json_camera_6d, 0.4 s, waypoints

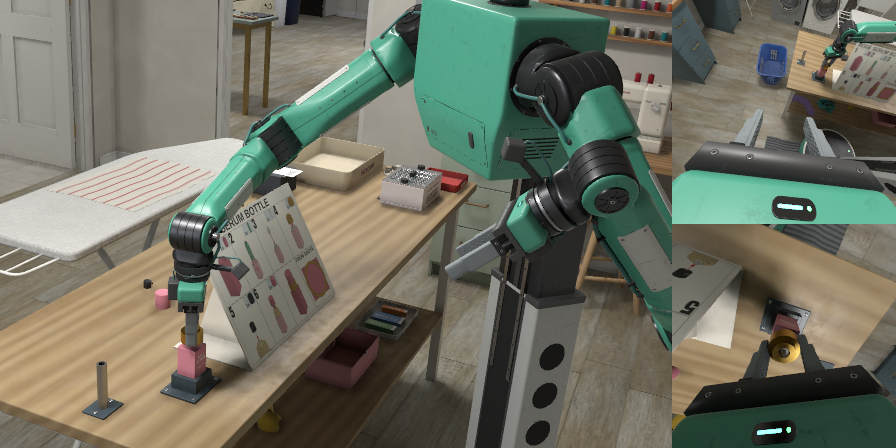R -276 210 1624, -7 93 36, 9 37 -93, 42. L 165 47 1106, -74 49 46, 33 -32 89, 60. Camera 923, 7 -93 -36
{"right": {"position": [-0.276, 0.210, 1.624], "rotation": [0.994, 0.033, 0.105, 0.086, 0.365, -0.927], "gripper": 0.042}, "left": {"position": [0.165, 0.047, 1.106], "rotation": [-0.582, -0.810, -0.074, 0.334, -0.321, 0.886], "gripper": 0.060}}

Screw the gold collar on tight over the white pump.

{"right": {"position": [-0.275, 0.212, 1.624], "rotation": [0.749, 0.289, -0.596, -0.659, 0.228, -0.717], "gripper": 0.035}, "left": {"position": [0.165, 0.046, 1.106], "rotation": [-0.582, -0.810, -0.075, 0.332, -0.321, 0.887], "gripper": 0.060}}
